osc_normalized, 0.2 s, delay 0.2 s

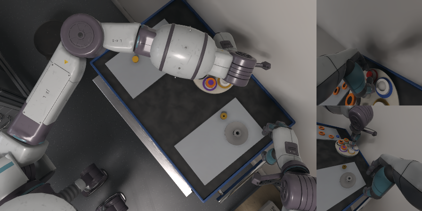R 771 -225 155, 1 0 -100, 82 57 1, 46, tips 21 25 153, 34 92 155, 9 91 155. L 886 107 56, 0 1 -100, -47 -88 -1, 14, tips 25 -33 133, 26 -78 135, 9 -56 79. Base. Camera 486 -25 1042, 10 13 -99, 77 -63 0

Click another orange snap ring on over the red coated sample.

[0.000, 0.000, 0.000, 0.000, 0.000, 0.000, 0.21, 0.000, 0.000, 0.000, 0.000, 0.000, 0.000, 0.000, 0.000, 0.000, -0.062, 0.061, 0.205, 0.001, 0.002, -0.036, 0.53, 0.002, -0.014, 0.000, 0.000, 0.000, 0.000, 0.000, 0.005, 0.030, 0.000, 0.000, 0.000]
